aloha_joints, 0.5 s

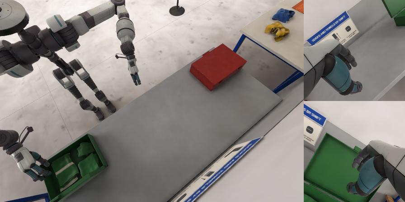R joints 155 55 -146 116 26 -36 100, 790 -281 1170, 46 7 -89, 89 6 46, 46, tips 21 25 153, 30 92 155, 6 91 155. L joints 126 108 -118 133 58 -31 24, 519 443 1024, 30 -7 -95, -92 25 -30, 48, tips 21 -24 154, 30 -92 155, 6 -93 155. Torso joints 499. Base. Camera 1151 234 1988, -38 19 -90, 58 81 -7
[2.201, 1.877, -2.066, 2.317, 1.004, -0.538, 0.417, 0.41, 0.021, -0.024, 0.154, 0.030, -0.092, 0.155, 0.006, -0.093, 0.155, 2.700, 0.959, -2.540, 2.030, 0.446, -0.635, 1.739, 0.39, 0.021, 0.025, 0.153, 0.030, 0.092, 0.155, 0.006, 0.091, 0.155, 0.499, 0.000, 0.000, 0.000]

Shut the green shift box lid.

[2.200, 1.876, -2.068, 2.316, 1.003, -0.536, 0.418, 0.41, 0.021, -0.023, 0.154, 0.030, -0.093, 0.155, 0.006, -0.093, 0.155, 2.735, 0.857, -2.459, 1.914, 1.010, -0.759, 1.386, 0.39, 0.021, 0.025, 0.153, 0.030, 0.092, 0.155, 0.006, 0.091, 0.155, 0.499, 0.000, 0.000, 0.000]
